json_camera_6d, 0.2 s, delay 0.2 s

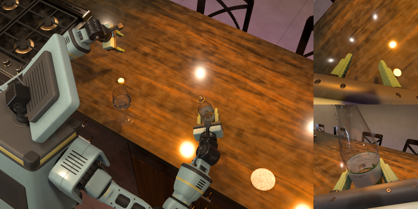R 213 36 1802, 9 -73 68, 94 -17 -30, 59. L -168 -288 2050, 47 14 87, 8 98 -20, 66. Camera 2600, -6 -57 -82
{"right": {"position": [0.213, 0.036, 1.802], "rotation": [-0.338, -0.664, -0.667, 0.937, -0.171, -0.304], "gripper": 0.059}, "left": {"position": [-0.168, -0.288, 2.050], "rotation": [0.880, -0.161, -0.448, 0.076, 0.976, -0.203], "gripper": 0.066}}

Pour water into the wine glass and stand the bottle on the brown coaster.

{"right": {"position": [0.287, 0.091, 1.768], "rotation": [-0.087, -0.694, -0.714, 0.977, 0.080, -0.197], "gripper": 0.053}, "left": {"position": [-0.168, -0.288, 2.049], "rotation": [0.880, -0.161, -0.447, 0.076, 0.976, -0.203], "gripper": 0.066}}
